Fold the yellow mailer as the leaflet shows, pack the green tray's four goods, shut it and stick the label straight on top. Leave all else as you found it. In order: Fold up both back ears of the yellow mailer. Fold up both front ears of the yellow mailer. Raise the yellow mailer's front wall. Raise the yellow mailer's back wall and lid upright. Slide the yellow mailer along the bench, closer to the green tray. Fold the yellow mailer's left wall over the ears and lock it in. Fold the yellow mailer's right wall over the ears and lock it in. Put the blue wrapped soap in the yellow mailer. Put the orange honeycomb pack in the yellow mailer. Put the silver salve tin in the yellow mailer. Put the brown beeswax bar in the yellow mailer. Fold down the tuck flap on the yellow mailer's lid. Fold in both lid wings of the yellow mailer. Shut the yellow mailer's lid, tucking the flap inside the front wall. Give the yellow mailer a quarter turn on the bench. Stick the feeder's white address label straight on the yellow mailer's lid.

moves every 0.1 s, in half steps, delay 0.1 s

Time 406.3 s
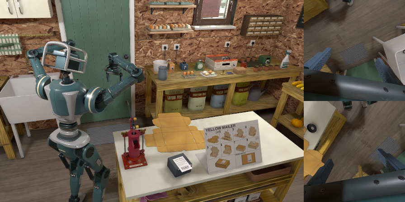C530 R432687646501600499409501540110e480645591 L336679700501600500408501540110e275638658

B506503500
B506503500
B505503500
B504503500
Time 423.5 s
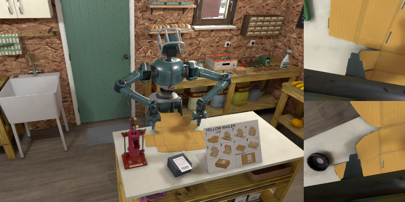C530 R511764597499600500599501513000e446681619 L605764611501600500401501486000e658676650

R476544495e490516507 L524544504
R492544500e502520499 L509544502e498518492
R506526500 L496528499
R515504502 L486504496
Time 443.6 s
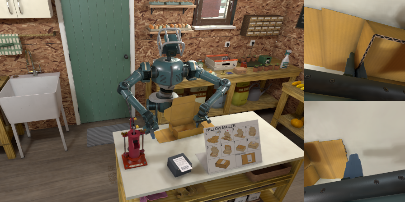C530 R511767570521597508410523463000e452683615 L606772615492598519407499464003e660689653

L500514500497500511500
L499520498495500518500
R502502501502500499500 L500524500495500518500
R516510514506502486500 L500526500496500514500
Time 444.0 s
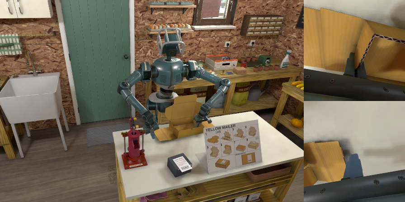C530 R511766570521597508410523463000e452683615 L606772615486598516407492464003e662690655

R534520532512504469500
R543524533515504465500
R547520526515502466500
R532512512508502479500
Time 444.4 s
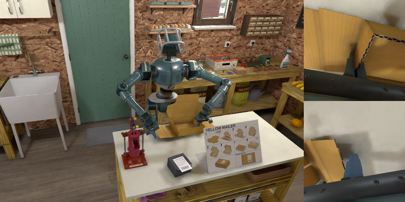C530 R517769576538591514415541467000e450689618 L606772615481597514408487464003e664690658

R516504504504500491500
hold
R501502498
R501502498
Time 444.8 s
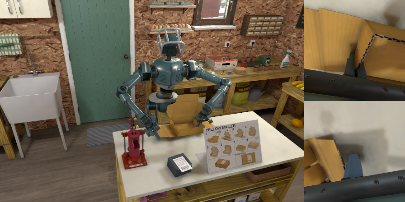C530 R521771578547586518419550469000e449693618 L606772615480597514408487464003e664690658

R508486500 L498526499502500499500
R516466504500500500512 L498526499501500498500
R525460507 L498526499505500495500
R529464508501500498526 L499526498505500490500
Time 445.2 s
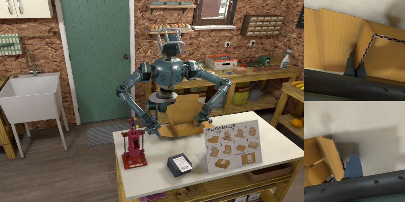C530 R523766578547586517419550469002e449691618 L606772615482597515407488464003e663690657

R536472510503500497500 L499526498506500486500
R539478514503500495527 L499524498506500486500
R546478516507498494500 L500524500505502490500
R550476521510496491521 L502524499
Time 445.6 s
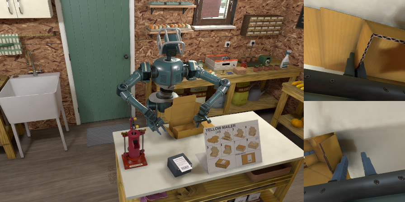C530 R530760581550585519421553469038e450689617 L605772615491598518407499463003e660690653

R557474525515494487500
R563474532518492484507
R565476531517490487500
R565480529515490494505e543502482
